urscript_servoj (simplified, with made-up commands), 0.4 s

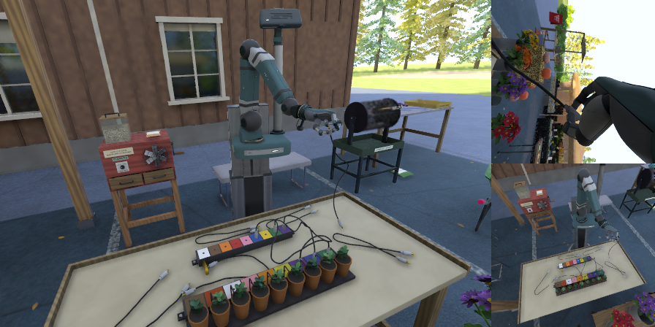R joints -30 -5 144 -39 -52, 493 235 479, 86 -4 -51, 27 89 38, 2, tips 17 34 106, 19 56 108, 6 46 62. Torso joints 792. Base. Camera 1317 -181 712, -93 10 -37, 13 99 -5
servoj([-0.5306, -0.0863, 2.5108, -0.6731, -0.9047])
rq_move(251)
set_thumb([0.017, 0.034, 0.106])
set_index([0.019, 0.056, 0.108])
set_middle([0.006, 0.046, 0.062])
set_torso([0.792])
set_base([0.000, 0.000, 0.0000])

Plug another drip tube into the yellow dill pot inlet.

servoj([-0.3245, 0.1242, 2.5440, -0.8703, -0.2824])
rq_move(255)
set_thumb([0.020, 0.053, 0.096])
set_index([0.024, 0.035, 0.089])
set_base([0.000, 0.000, 0.0001])
